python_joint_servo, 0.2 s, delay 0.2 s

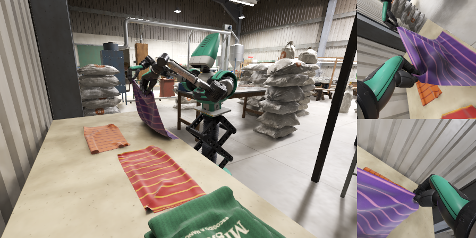R joints 122 58 -91 107 66 -64 56, 600 -188 1159, 34 9 -94, 94 2 34, 0, tips 12 47 123, 22 49 125, 2 47 126, -12 47 122, -28 49 109. L joints 91 40 -51 75 100 -86 -62, 603 166 1114, 32 -6 -94, 1 100 -6, 0, tips 10 -48 122, 21 -50 125, 4 -54 127, -12 -47 122, -27 -49 110. Torso joints 228. Base. Camera 945 1134 1268, -47 -83 -29, -87 49 1
right.servo_j([2.122, 1.010, -1.588, 1.868, 1.152, -1.113, 0.971])
right.gripper.move(0.000)
right.move_thumb(0.012, 0.047, 0.123)
right.move_index(0.022, 0.049, 0.125)
right.move_middle(0.002, 0.047, 0.126)
right.move_ring(-0.012, 0.047, 0.122)
right.move_little(-0.028, 0.049, 0.109)
left.servo_j([1.588, 0.694, -0.883, 1.301, 1.749, -1.496, -1.076])
left.gripper.move(0.000)
left.move_thumb(0.010, -0.048, 0.122)
left.move_index(0.021, -0.050, 0.125)
left.move_middle(0.004, -0.054, 0.127)
left.move_ring(-0.012, -0.047, 0.122)
left.move_little(-0.027, -0.049, 0.110)
torso.move(0.228)
base.move(0.000, 0.000, 0.000)

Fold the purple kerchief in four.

right.servo_j([2.178, 0.909, -1.579, 1.679, 1.238, -1.116, 0.868])
right.move_thumb(0.020, 0.080, 0.103)
right.move_index(0.018, 0.027, 0.114)
right.move_middle(0.005, 0.036, 0.119)
right.move_ring(-0.012, 0.048, 0.122)
right.move_little(-0.027, 0.049, 0.109)
left.servo_j([1.681, 0.619, -0.874, 1.163, 1.704, -1.496, -1.092])
left.move_thumb(0.021, -0.080, 0.103)
left.move_index(0.018, -0.029, 0.114)
left.move_middle(0.005, -0.040, 0.119)
